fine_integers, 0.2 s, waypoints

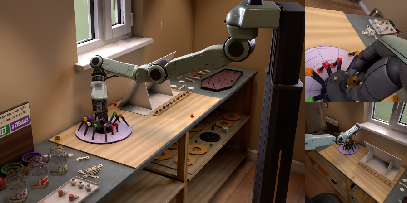R 714 -117 103, -1 1 -100, -15 99 1, 17, tips 19 37 148, 31 72 150, 8 75 149, -13 51 67. Base. Camera 281 1857 979, 9 -92 -37, -100 -10 1
71393,-11694,10312,2390,-31257,-172,1706,1904,3742,14831,3122,7244,14995,792,7473,14935,-1338,5145,6744,0,0,0

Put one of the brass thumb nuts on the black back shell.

71392,-11655,10138,2394,-31262,-163,203,2151,5148,14430,2978,6495,14767,772,6789,14697,-1334,5106,6765,1,1,-6
